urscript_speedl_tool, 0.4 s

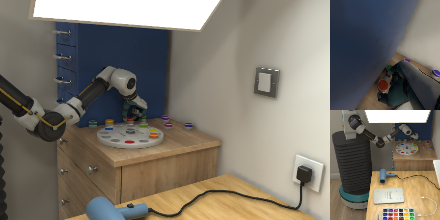R -129 350 1291, -27 93 27, 70 0 71, 19, tips 15 23 124, 15 72 125, 6 44 74, -10 40 66, -21 39 59. Base. Camera 377, 1 23 97, 100 -5 0

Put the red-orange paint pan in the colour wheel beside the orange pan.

speedl(in_tool([-0.001, 0.000, 0.001, 0.00, 0.00, 0.00]), a=5)
rq_move(219)
set_thumb([0.001, 0.007, 0.002])
set_index([-0.001, -0.009, 0.002])
set_middle([0.000, 0.000, 0.002])
set_ring([0.000, 0.000, 0.003])
set_little([-0.001, 0.003, 0.000])
set_base([0.000, 0.000, 0.000])
